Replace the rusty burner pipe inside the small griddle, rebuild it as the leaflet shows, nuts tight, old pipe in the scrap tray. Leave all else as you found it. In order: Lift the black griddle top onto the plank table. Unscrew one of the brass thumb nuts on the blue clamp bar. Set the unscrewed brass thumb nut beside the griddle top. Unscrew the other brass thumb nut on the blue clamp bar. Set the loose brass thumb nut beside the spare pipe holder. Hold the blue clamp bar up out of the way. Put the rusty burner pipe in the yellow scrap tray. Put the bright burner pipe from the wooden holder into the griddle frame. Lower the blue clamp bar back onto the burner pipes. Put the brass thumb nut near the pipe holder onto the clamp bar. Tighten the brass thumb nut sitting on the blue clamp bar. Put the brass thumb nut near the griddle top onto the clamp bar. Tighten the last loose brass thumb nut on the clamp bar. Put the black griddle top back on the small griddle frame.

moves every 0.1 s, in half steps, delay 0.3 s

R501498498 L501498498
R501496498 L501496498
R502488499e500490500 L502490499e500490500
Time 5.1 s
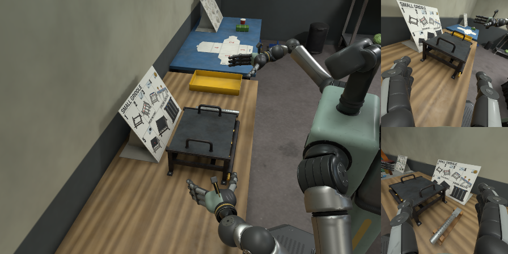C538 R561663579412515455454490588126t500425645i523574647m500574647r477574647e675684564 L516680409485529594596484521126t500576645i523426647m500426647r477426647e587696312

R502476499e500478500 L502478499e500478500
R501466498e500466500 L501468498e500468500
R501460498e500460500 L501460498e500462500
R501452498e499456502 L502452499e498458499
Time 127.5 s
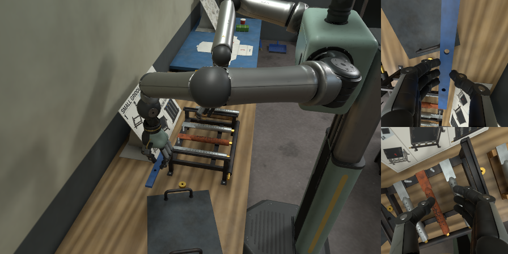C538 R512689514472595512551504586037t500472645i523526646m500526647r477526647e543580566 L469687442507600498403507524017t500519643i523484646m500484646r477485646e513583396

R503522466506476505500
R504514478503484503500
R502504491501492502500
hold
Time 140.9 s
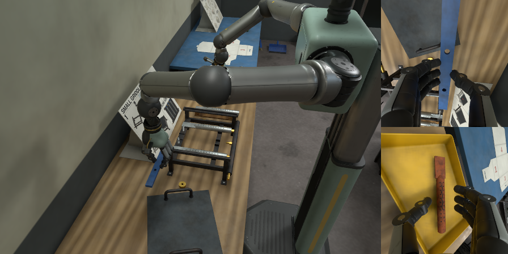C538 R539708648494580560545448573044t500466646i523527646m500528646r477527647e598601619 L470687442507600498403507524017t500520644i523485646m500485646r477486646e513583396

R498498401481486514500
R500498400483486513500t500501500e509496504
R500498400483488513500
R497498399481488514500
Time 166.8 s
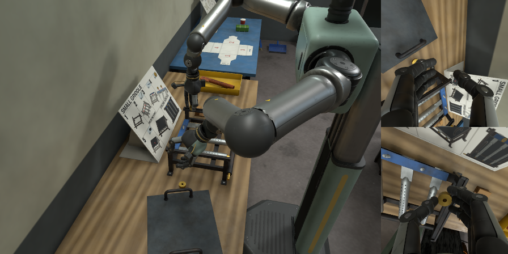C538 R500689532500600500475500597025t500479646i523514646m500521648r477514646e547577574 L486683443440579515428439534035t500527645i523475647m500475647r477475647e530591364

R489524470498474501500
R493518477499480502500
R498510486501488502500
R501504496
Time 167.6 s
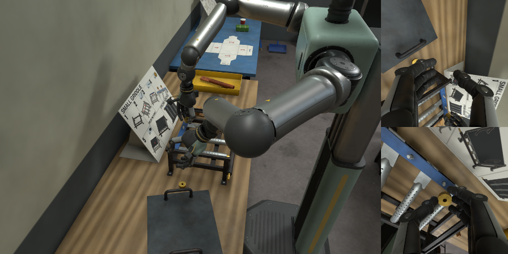C538 R495697521500600500449500586025t500479646i523514646m500521648r477514646e541582562 L486683443440579515428439534035t500527645i523475647m500475647r477475647e529591364

hold
R501498504
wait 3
R494504495
R486508487
R483510484
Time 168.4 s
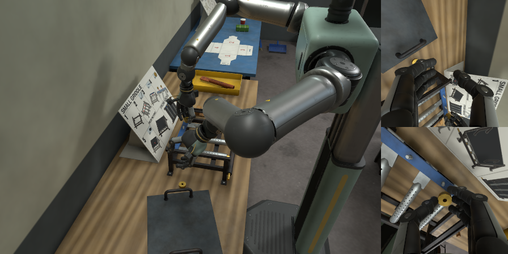C538 R495697521500600500449500586025t500479646i523514646m500521648r477514646e541582562 L486683443440579515428439534035t500527645i523475647m500475647r477475647e529591364

R483510486
R490508495
R496506501
R501502502
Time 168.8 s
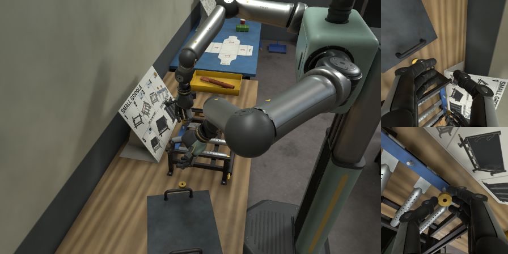C538 R491699519500600500449500586025t500479646i523514646m500521648r477514646e539584557 L486683443440579515428439534035t500527645i523475647m500475647r477475647e529591364

R502500499
R504500499
R506500498
hold
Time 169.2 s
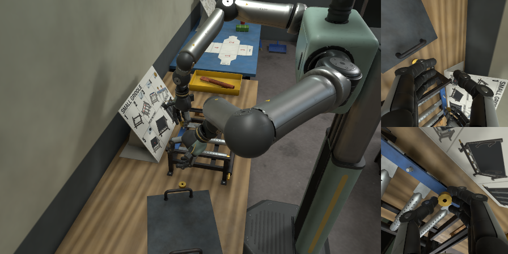C538 R490700518500600500449500586025t500479646i523514646m500521648r477514646e539585557 L486683443440579515428439534035t500527645i523475647m500475647r477475647e529591364

R505498503
R506498505
R504498505
hold
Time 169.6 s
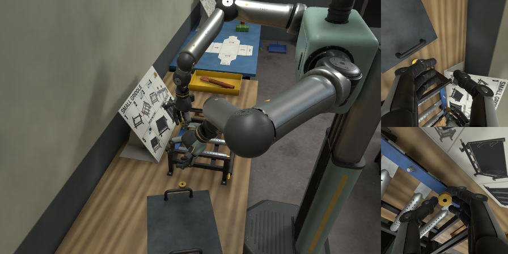C538 R490701518500600500449500586025t500479646i523514646m500522648r477514646e539585557 L485684443440579515428439534035t500527645i523475647m500475647r477475647e529591364

R501500504
R499500502
hold
R502498499t500505498m500493498
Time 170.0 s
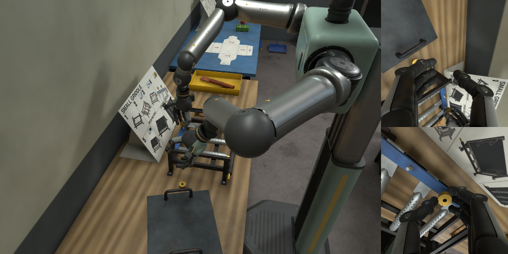C538 R490701518500600500449500586025t500479646i523514646m500521648r477514646e539585557 L486683443440579515428439534035t500527645i523475647m500475647r477475647e529591364

hold
hold
R504502501t500506498i500499500m500492498r500499500
R504506501t500508498i500498500m500491498r500498500
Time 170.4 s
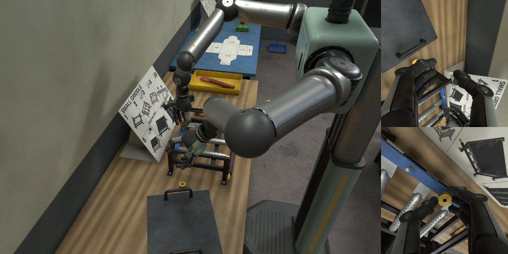C538 R490701518500600500449500586025t500479645i523514646m500521648r477514646e539586557 L486683443440579515428439534035t500527645i523475647m500475647r477475647e529591364

R502508501t500509497i500498499m500490497
R501506502500508500500t500508498
R502502501500546500500t500506498i500501500m500492497
R502502501500586500500t500504499m500493498r500501500
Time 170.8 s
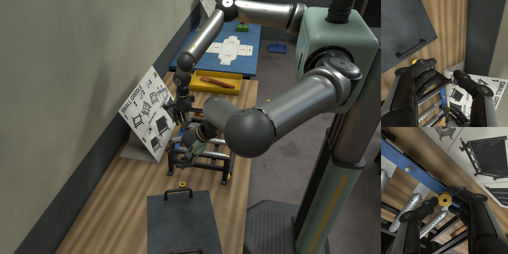C538 R490702518500600500449500586025t500479645i523513646m500522648r477513646e539586557 L486683443440579515428439534035t500527645i523475647m500475647r477475647e529591364

R502502501501606502500t500503499i500502501r500502500
R502502501501610502500
R502502501500610500500
R502500501500610500500t500506498i500499500m500491498r500499500
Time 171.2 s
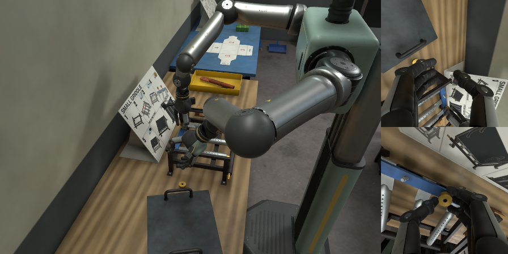C538 R490703518500600500491500600025t500479645i523513646m500522647r477513646e539592559 L486683443440579515428439534035t500527645i523475647m500475647r477475647e529591364

R502500501501612502500t500508497i500498499m500490497r500498499e504528507
R502502501501612502500t500509497
R504500501500610500500
R504500501500610500500t500509497i500499500m500489497r500498500e502518499
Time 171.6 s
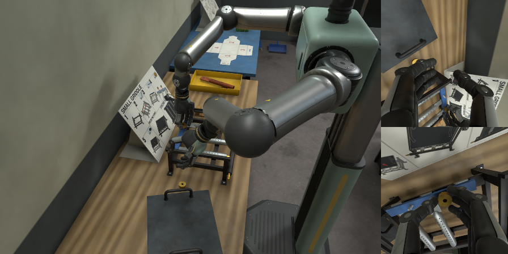C538 R490703518500600500559500581025t500479645i523514646m500522647r477514646e540597561 L486683443440579515428439534035t500527645i523475647m500475647r477475647e529591364

R502500501500610500500t500511497i500498500e501510498
R504500499501610502500m500488497r500498500e499506496
R504500501501610502500t500510497m500489497e499502496
R504500501500610500500t500508497i500501500m500491497r500501500e498502494
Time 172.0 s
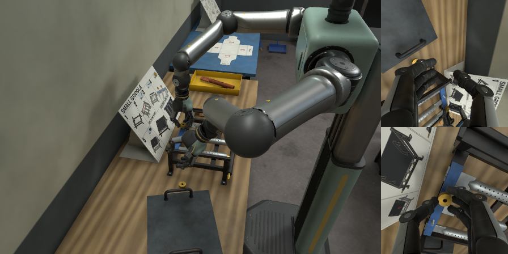C538 R490703518500600500600500500024t500480645i523512645m500522647r477512645e541602563 L485683443440579515428439534035t500527645i523475647m500475647r477475647e529591364

R504502499500610500500t500506498i500502500m500492498e500502494
R504500499500610500500t500504499i500503501r500503501e498506494
R504500499500610500500m500493499e501502496
R504500501501610502500t500507498i500501500m500491498r500501500e496504495
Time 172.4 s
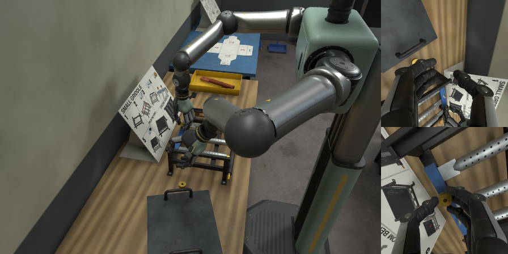C538 R490703518500600500567500426024t500480645i523511645m500522647r477511645e541602563 L486683443440579515428439534035t500527645i523475647m500475647r477475647e530591364

R502500501501610502500t500508498m500492498e499502496
R502500501500610500500e498504494
R504500501500610500500e501504498
R504500499501608502500e499500496
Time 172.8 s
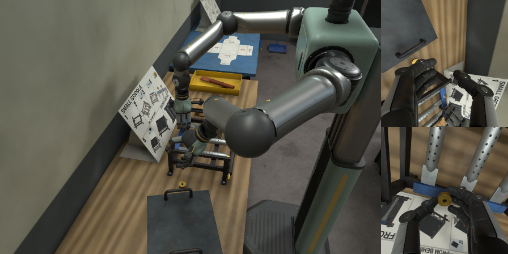C538 R490703518500600501500501400025t500478645i523513646m500521647r477513646e541602563 L486683443440579515428439534035t500527645i523475647m500475647r477475647e530591364

R502500499501608502500e501500498
R504500499501612502500e499504496
R504500499501612502500e499504496
R502500499498602501500e499502498
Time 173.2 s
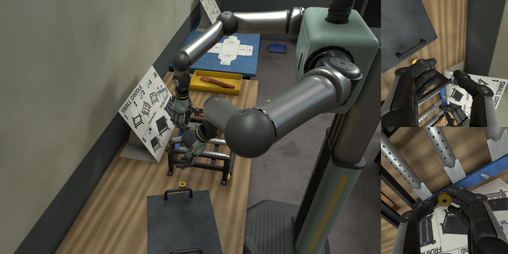C538 R490703518500600501420501440025t500479645i523513645m500521647r477513645e541602563 L486683443440579515428439534035t500527645i523475647m500475647r477475647e530591364

R502500499498564501500t500506498m500492498
hold
Rm500493498
Rt500505498
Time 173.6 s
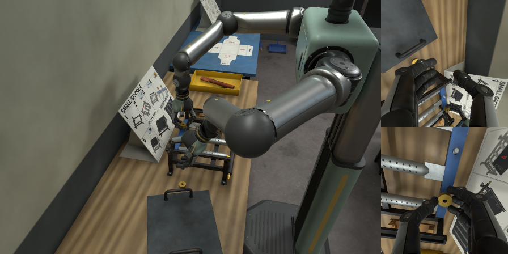C538 R490703518500600500400500506024t500479645i523513645m500521647r477513645e541602563 L486683443440579515428439534035t500527645i523475647m500475647r477475647e530591364

R502498501500500500500t500506498m500492498
hold
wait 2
R502498501
hold
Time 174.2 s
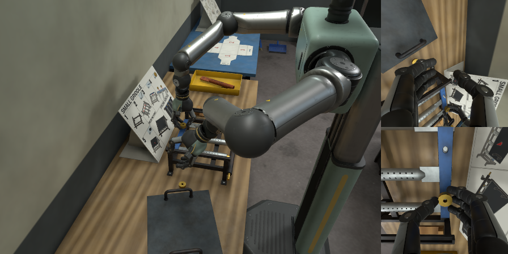C538 R490703518500600500401500517025t500479645i523513645m500522647r477513645e541603563 L486683443440579515428439534035t500527645i523475647m500475647r477475647e530591364

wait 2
Rt500505498
Rt500502499m500496499
Rt500499500m500500501
Ri500501500m500501500r500501500
hold
Rt500499500i500502500m500501499r500502500
Rt500498500i500503500m500502500r500503500
Rt500494500i500507501m500505500r500507501
Rt500495500i500508501m500503500r500508501
Rt500498500i500507501m500501500r500507501
Rm500498499
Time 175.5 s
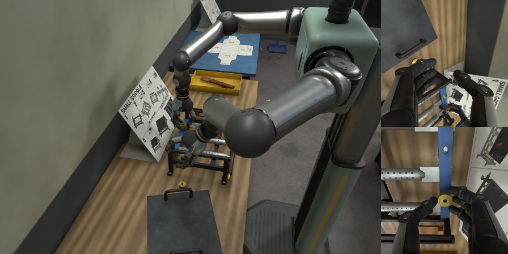C538 R490703518500600500401500517030t500477645i523516645m500524647r477515645e541603563 L486683443440579515428439534035t500527645i523475647m500475647r477475647e530591364

R502500501500470500500r500503500
R502500501500426500500r500502500
R502500501500400500500i500501500
R502500501498392501500e492472488
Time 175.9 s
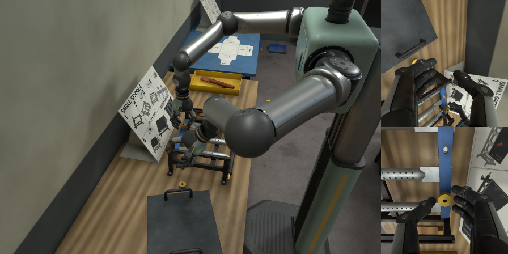C538 R490703518500600500401500514035t500473645i523523647m500526647r477523646e541603563 L486683443440579515428439534035t500527645i523475647m500475647r477475647e530591364

R502498501499390498500
R502498501499390498500
R502500501500390500500e493470483
R503498503498390501500
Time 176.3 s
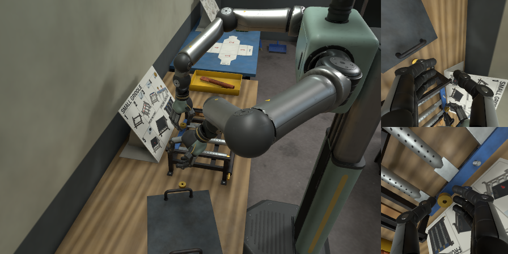C538 R490703518500600500418500443034t500474645i523524647m500525647r477524646e540598562 L486683443440579515428439534035t500527645i523475647m500475647r477475647e529591364

R503498503499390498500
R503498503500390500500e497486484
R502498501500392500500e498498494
R502498501498390499500e499506498
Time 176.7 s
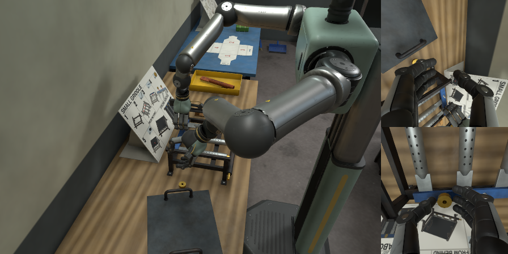C538 R490703518500600500487500401034t500474645i523524647m500525647r477524646e539591559 L486683443440579515428439534035t500527645i523475647m500475647r477475647e530591364

R502498501498390499500e499504498
R502500501500390500500e498502494
R502498501500390500500e499506496
R504498501500390500500e499506498
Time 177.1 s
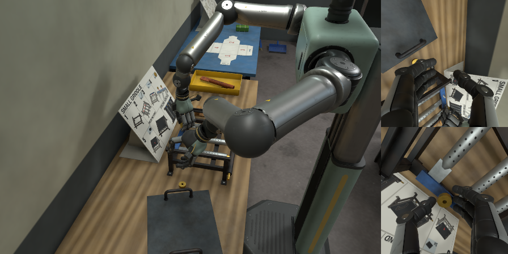C538 R490703518500600500565500424034t500474645i523524647m500525647r477524646e539589557 L486683443440579515428439534035t500527645i523475647m500475647r477475647e529591364

R502500501500392500500e498502501
R502498501500390500500e499502496
R502498501499390498500e498504501
R502498501499390498500e498504501
